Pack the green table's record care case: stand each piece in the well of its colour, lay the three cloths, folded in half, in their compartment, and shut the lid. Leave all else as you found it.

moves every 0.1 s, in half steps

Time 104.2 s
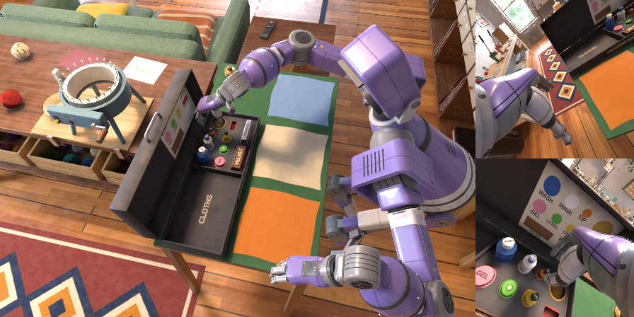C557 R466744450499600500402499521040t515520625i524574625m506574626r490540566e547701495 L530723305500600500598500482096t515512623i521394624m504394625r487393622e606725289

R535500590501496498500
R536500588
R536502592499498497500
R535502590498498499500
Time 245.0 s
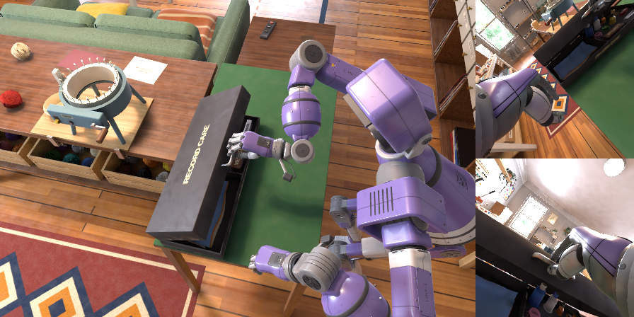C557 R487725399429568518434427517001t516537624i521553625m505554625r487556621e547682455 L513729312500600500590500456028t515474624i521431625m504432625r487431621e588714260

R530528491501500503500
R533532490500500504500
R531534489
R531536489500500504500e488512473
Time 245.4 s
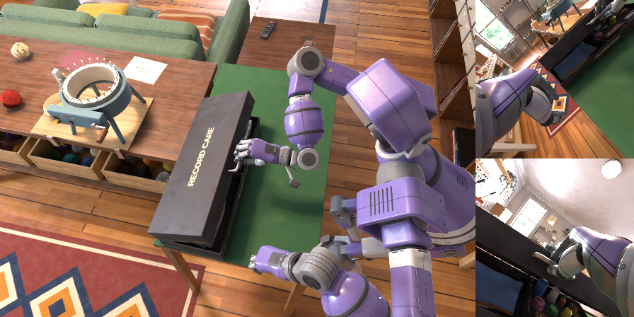C557 R492732398427566518436425516001t516537624i521553625m505554625r487556621e544685451 L513729312500600500590500456028t515474624i521431625m504432625r487431621e588714260

R528534491e492498464
R524532491t502518493m500497499
R521530492501500503500
R521532492500500504500e490514467
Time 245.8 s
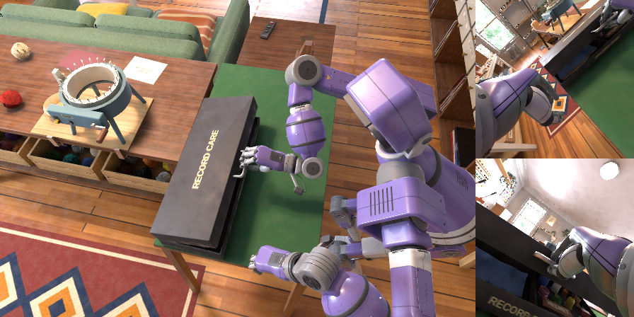C557 R496741397426565519437424516001t516538624i521553625m504554625r487556621e542687445 L513729312500600500590500456028t515474624i521431625m504432625r487431621e588714260

R518528493e493508466
R516524494e496504470 L503498499
R514520493499500502500t502517493r501496498e495506482
R513514495
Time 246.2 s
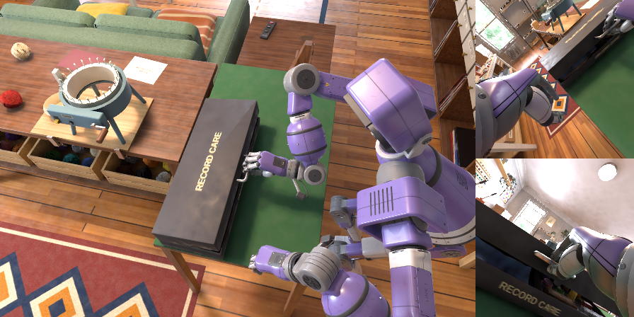C557 R498747396425563519439423516000t516538624i521553625m504554625r487556621e541689440 L513729312500600500590500456028t515474624i521431625m504432625r487431621e587715260

R511506496
hold
hold
hold
R506500496
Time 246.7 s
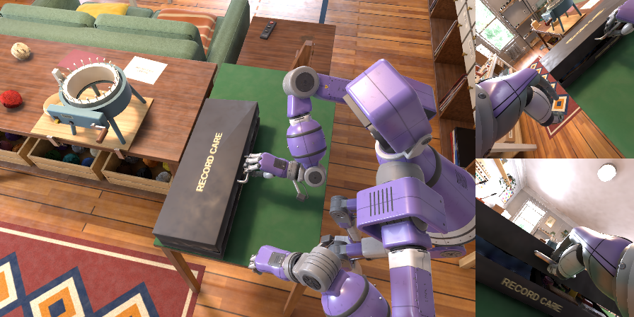C557 R499748396425563519439422516000t516539623i521553625m504554625r488556621e541690439 L513729312500600500590500456028t515474624i521431625m504432625r487431621e587715260

R506506496
R509510495
R509510495501500503500
R506508496
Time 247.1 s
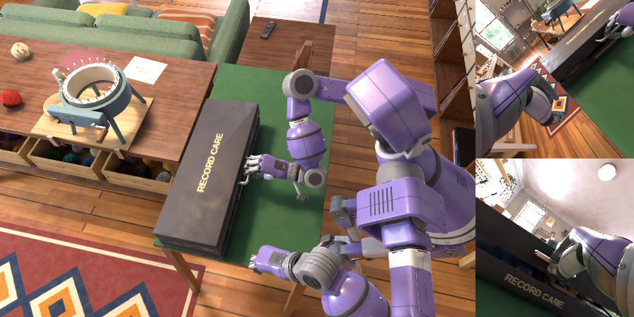C557 R499751396425563519439422516000t516539623i521553625m504553625r488556621e540692438 L513729312500600500590500456028t515474624i521431625m504432625r487431621e587715260

R506506496e499500488
hold
Rt501515494
hold
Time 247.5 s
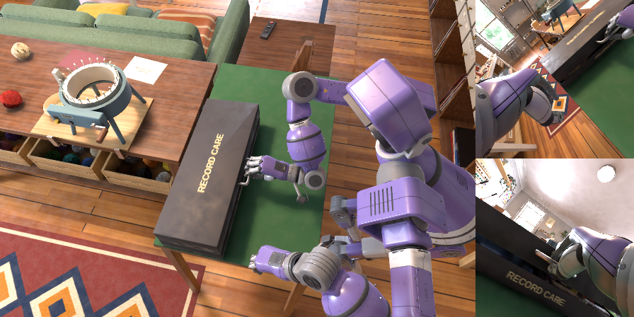C557 R499752396424562519440422515000t516540623i521553625m504553625r488556621e540692437 L513729312500600500590500456028t515474624i521431625m504432625r487431621e588714260

hold
R505498498
R505502498
R503504497
R503504497
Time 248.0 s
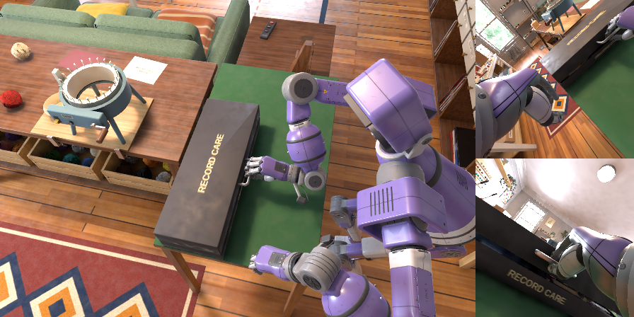C557 R499753396424562519440422515000t516540623i521553625m504553624r488556621e540693436 L513729312500600500590500456028t515474624i521431625m504432625r487431621e588714260

R505504498t501515494i499491496
R505506498e500496491
R505504498e500494489
R505502498i499491497e500494489
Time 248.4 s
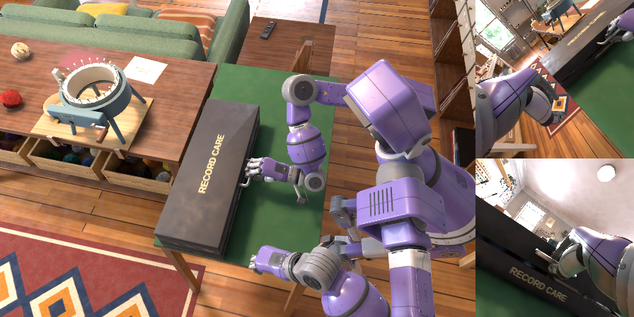C557 R500755396424562519440422515000t516541623i521553625m504553624r488556621e540693435 L513729312500600500590500456028t515474624i521431625m504432625r487431621e587715260

R505502498499498502500
R503504497
R503506497500500500500
R505504498
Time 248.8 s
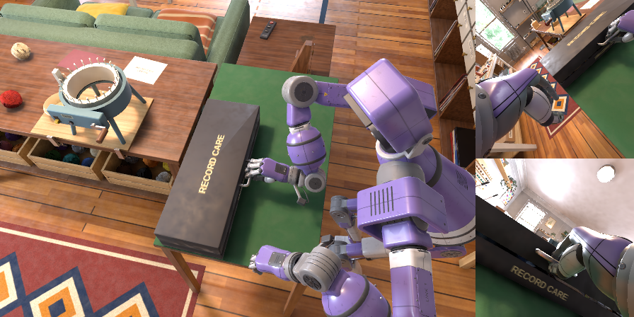C557 R500755396424562519440421515000t515542622i521553625m504553624r488556621e539693434 L513729312500600500590500456028t515474624i521431625m504432625r487431621e588714260

R505504498i499489495m500498499e500498489
R505504498e500498489
R505504498e500500489
R505502498e500504489
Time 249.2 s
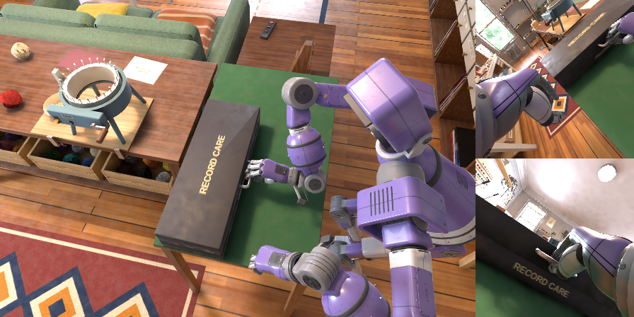C557 R500757396424562519440422515000t515542623i520553625m504552624r488556621e539693432 L513729312500600500590500456028t515474624i521431625m504432625r487431621e588714260

R503496499
R503496499
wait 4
R502500501
hold
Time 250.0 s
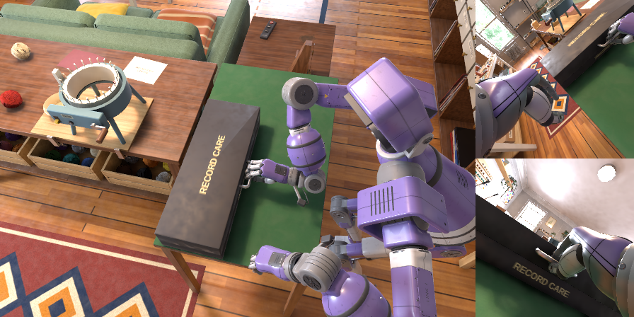C557 R500757396424562519440422515000t515542622i520553625m504552624r488555621e539693432 L513729312500600500590500456028t515474624i521431625m504432625r487431621e588714260

hold
hold
R500500500
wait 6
Ri500490496
Rt502511495m500499500r500496498
Rt501506497i500495498r500498499
Rt500500499i499500500m500499500r500499500
Rt500498500i500502500m500501500r500501500
Rt500498500i500502500m500502500r500502500
R500500500i500502500m500503500r500503500
Rt500498501i499502500m500504500r500503500
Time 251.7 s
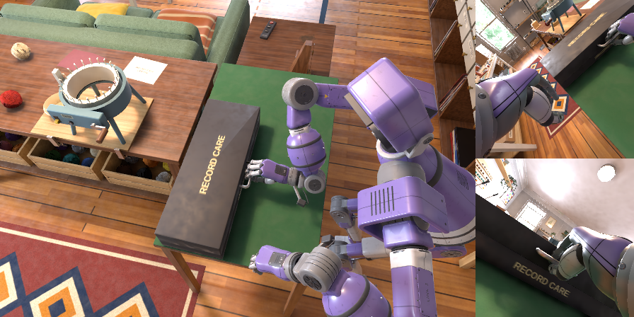C557 R500758396424562519440422515000t515540622i520555625m504553624r488557621e539694432 L513729312500600500590500456028t515474624i521431625m504432625r487431621e588714260

Rt500491501i500509500m500510500r500508500
Rt500488502i500511500m500512501r500509500
Ri501510500m500510501
Rt500494501
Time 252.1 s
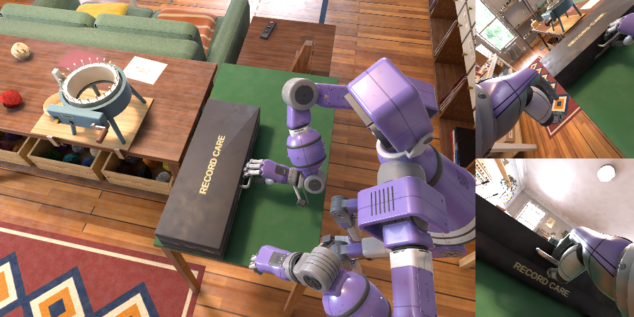C557 R500758396424562519440421515021t515530624i520565625m504565625r488566621e539694432 L513729312500600500590500456028t515474624i521431625m504432625r487431621e588714260

hold
Rt500498500m500502500
hold
Rm499503500
Rm499503501
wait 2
R510490498t500494501i500506501m500509501r500507500e505482485 Lt500506500i500495500m500495500r500494500
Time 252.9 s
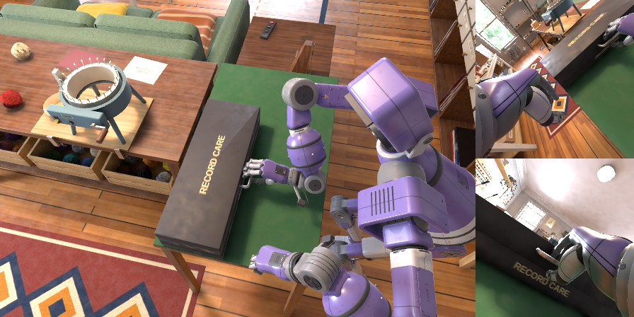C557 R500757396424562519440421515026t515527624i521567625m504567625r488567621e539694432 L513729312500600500590500456028t515474624i521431625m504432625r487431621e588714260

R522478494t500488500i500512500m500516500r500512500e509464474 Lt500511500i500489500m500489500r500489500
R533470490t500483500i500516500m500519499r500516500e516450459 Lt500516500i500484500m500484500r500484500
R539466491501500498500t500482500i500518500m500516500r500518500e520444459 Lt500518500i500483500m500482500r500484501
R543460491500500496500t500481500i500518500m500515500r500517500e522444470 Lt500519500i500482500m500482500r500483500
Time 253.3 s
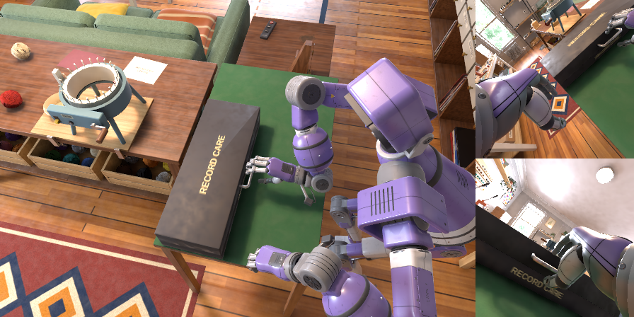C557 R506752394424562519440422515059t515511624i521583625m504586625r488584621e542684425 L513729312500600500590500456058t515489624i521416626m504416626r487416622e588714260

R547456492500502491500t500481500i500518500m500515500r500517500e523444486 Lt500519500i500482500m500482500r500483500
R548450495499502488500t500483499i500514500m500516500r500514500e524446504 Lt500517499i500484499m500483500r500486500
R547450497497500488500t500489498e522452519
R543454497497500488500i500505499r500506500 Li500496499r500493500
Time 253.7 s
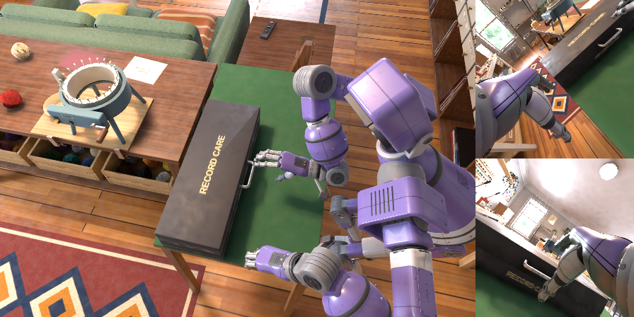C557 R516742393429568518434426516096t515490624i521603625m503605626r488602622e547673425 L513729312500600500590500456096t515510623i521396625m504395626r487398622e588714260

R538460497498500490500r500504500
R531466498498500490500r500503500
R525470498499500493500
R519480497498500495500
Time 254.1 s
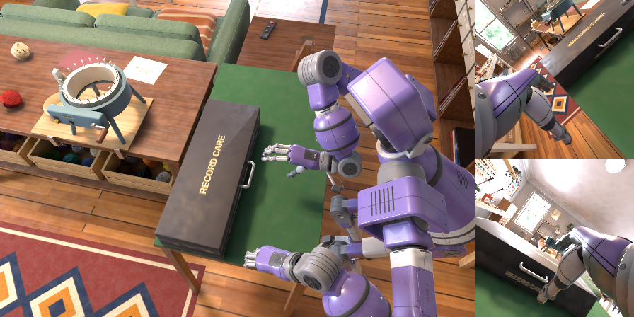C557 R523735392433573517429431518096t515488623i521606624m503606626r487607621e550667429 L513729312500600500590500456096t515512623i521394624m504394626r487393622e588714260

R513486499
R506492501499500497500
hold
hold
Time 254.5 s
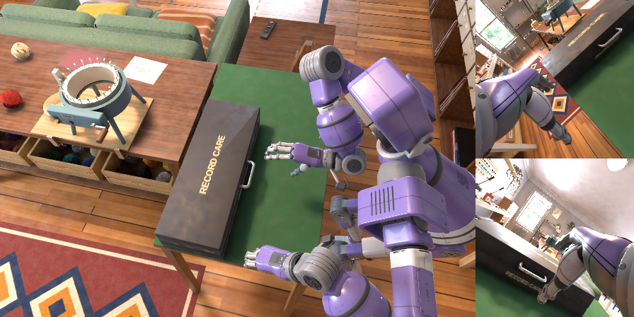C557 R525733392435574516428433518096t515488623i521606624m503606626r487607621e551666431 L513729312500600500590500456096t515512623i521394624m504394626r487393622e588714260

hold
hold
hold
hold
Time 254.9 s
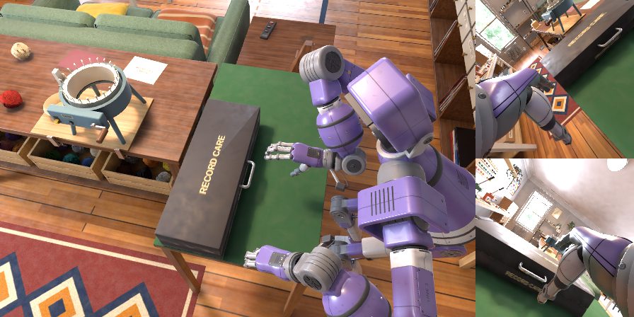C557 R525733392435574516428433518096t515488623i521606624m503606626r487607621e551666431 L513729312500600500590500456096t515512623i521394624m504394626r487393622e588714260

hold
hold
hold
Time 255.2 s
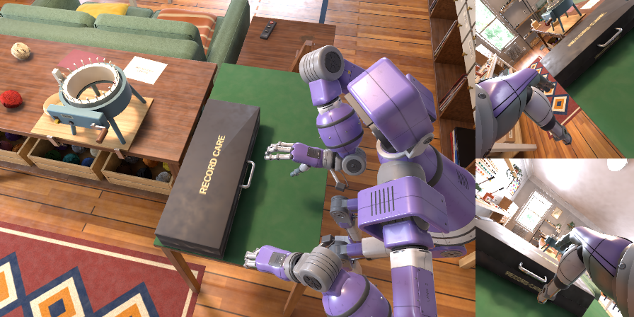C557 R525733392435574516428433518096t515488623i521606624m503606626r487607621e551666431 L513729312500600500590500456096t515512623i521394624m504394626r487393622e588714260

hold
hold
hold
hold
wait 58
done
